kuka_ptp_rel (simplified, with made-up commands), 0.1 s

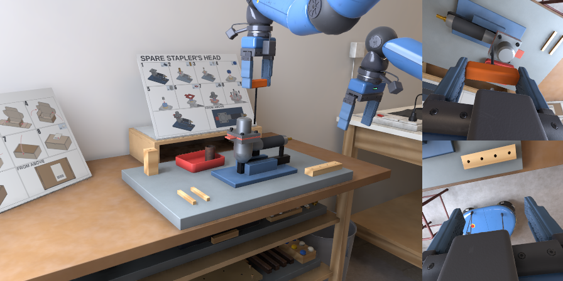R joints -8 4 109 -2 -102 9, 489 -165 204, 20 -1 -98, -3 -100 0, 94. L joints -16 49 56 0 -105 -153, 670 46 305, 0 0 -100, -19 98 0, 75. Torso joints 845. Base. Camera -100 740 419, 79 -56 -27, -57 -82 2

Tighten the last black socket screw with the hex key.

R: PTP_REL {A1 -0.06, A2 -0.12, A3 0.22, A4 -0.03, A5 -0.06, A6 0.04}
L: PTP_REL {A1 0.50, A2 1.79, A3 -3.43, A4 -0.01, A5 1.56, A6 4.12}
L: GRIP(65.9)
